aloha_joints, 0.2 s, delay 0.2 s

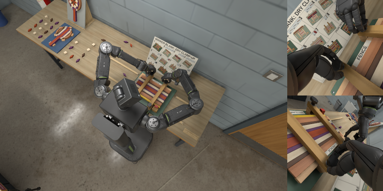R joints 92 38 -101 89 124 -60 -62, 504 -82 107, 0 -1 -100, -20 98 -1, 35, tips 12 16 104, 20 63 106, 5 64 105, -8 34 54, -18 33 49. L joints 112 35 -124 116 58 -46 74, 504 70 106, -2 0 -100, -91 41 2, 36, tips 13 -15 105, 20 -63 106, 5 -64 106, -8 -33 55, -18 -33 50. Torso joints 728. Base. Camera -157 -294 1355, 33 22 -92, 56 -83 0
[1.952, 0.605, -2.169, 2.033, 1.016, -0.796, 1.294, 0.44, 0.013, -0.015, 0.105, 0.020, -0.063, 0.106, 0.005, -0.064, 0.106, -0.008, -0.033, 0.055, -0.018, -0.033, 0.050, 1.607, 0.665, -1.759, 1.558, 2.163, -1.046, -1.081, 0.44, 0.012, 0.016, 0.104, 0.020, 0.063, 0.106, 0.005, 0.064, 0.105, -0.008, 0.034, 0.054, -0.018, 0.033, 0.049, 0.728, 0.000, 0.000, 0.000]

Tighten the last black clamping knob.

[1.944, 0.629, -2.167, 2.028, 1.021, -0.736, 1.186, 0.19, 0.014, -0.032, 0.101, 0.019, -0.053, 0.104, 0.005, -0.053, 0.103, -0.008, -0.034, 0.054, -0.018, -0.033, 0.048, 1.637, 0.691, -1.804, 1.609, 2.151, -0.956, -0.992, 0.19, 0.013, 0.032, 0.102, 0.019, 0.054, 0.104, 0.005, 0.055, 0.103, -0.008, 0.034, 0.055, -0.017, 0.033, 0.049, 0.730, 0.000, 0.000, 0.000]
